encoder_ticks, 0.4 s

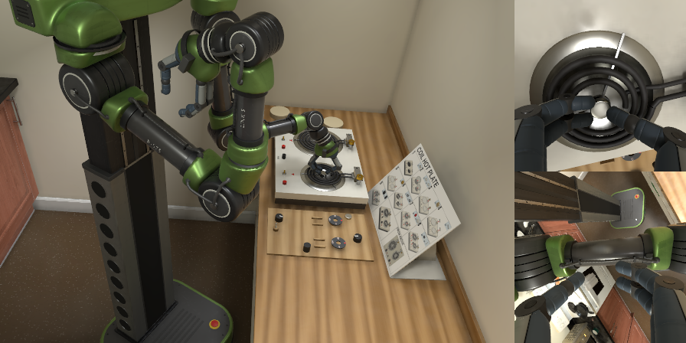R joints -1 61 119 -1 112 1, 303 -214 1597, -47 -1 -88, 88 0 -47, 40, tips 0 -29 145, 12 28 146, -12 28 146. L joints 57 0 92 34 -63 126, 370 558 945, 6 1 -100, 98 19 6, 13, tips 0 16 129, 12 -14 131, -12 -15 131. Torso joints 825. Base. Camera 830 -824 2049, -38 69 -62, 85 52 6
2034,2746,3397,2039,3326,2055,40,0,-29,145,12,28,146,-12,28,146,2701,2049,3090,2435,1327,3479,13,0,16,129,12,-14,131,-12,-15,131,825,0,0,2048

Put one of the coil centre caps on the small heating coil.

2034,2746,3397,2039,3326,2055,40,0,-29,145,12,28,146,-12,28,146,2701,2049,3090,2435,1327,3479,25,0,22,129,12,-21,131,-12,-20,131,825,0,0,2048
